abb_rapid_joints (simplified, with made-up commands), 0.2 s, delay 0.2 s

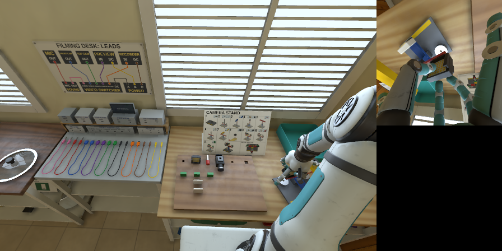R joints 35 26 120 -16 20 -39, 467 -316 980, 15 -22 -96, 95 32 8, 33, tips 0 -24 147, 112 -36 129, 14 20 147, -14 20 147, -117 -38 125. Torso joints 772. Base. Camera 24 188 1720, 70 3 -71, 4 -100 0
MoveAbsJ [35.3,26.5,119.7,-15.9,19.7,-38.9], v10, fine, tool0;
g_MoveTo 32.7;
Set_thumb [0.0,-24.3,146.6];
Set_index [112.2,-36.4,129.1];
Set_middle [14.4,19.9,147.1];
Set_ring [-14.2,19.5,147.0];
Set_little [-116.7,-37.5,125.3];
Set_torso [771.7];
Set_base [0.0,0.0,0.0];

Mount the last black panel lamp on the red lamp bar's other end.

MoveAbsJ [33.6,20.5,122.2,-12.5,23.7,-36.6], v150, fine, tool0;
g_MoveTo 59.4;
Set_thumb [0.0,-39.5,146.6];
Set_index [113.2,-36.4,129.1];
Set_middle [23.3,31.4,146.4];
Set_ring [-23.3,31.4,146.4];
Set_little [-113.3,-36.7,128.6];
